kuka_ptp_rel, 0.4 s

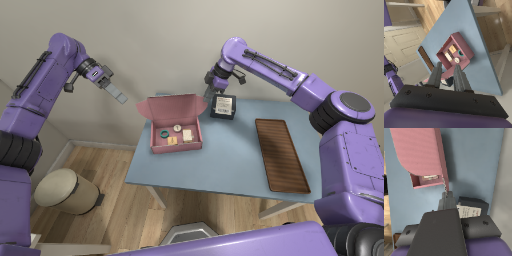R joints 93 35 91 72 -43 -96 -25, 612 -141 174, 1 36 -93, 100 -1 1, 2. L joints 84 30 115 49 -10 -141 27, 585 182 235, -35 -58 -73, 71 34 -62, 30. Torso joints 726. Base. Head -8 53. Camera 124 -10 633, 60 -8 -80, -14 -99 0

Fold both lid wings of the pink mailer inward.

R: PTP_REL {A1 -0.12, A2 -0.01, A3 -0.02, A4 0.02, A5 -0.13, A6 0.14, A7 -0.07}
R: GRIP(0.3)
L: PTP_REL {A1 -2.58, A2 1.06, A3 5.31, A4 12.74, A5 -24.63, A6 11.03, A7 -25.18}
SET_torso({t1 1.3})
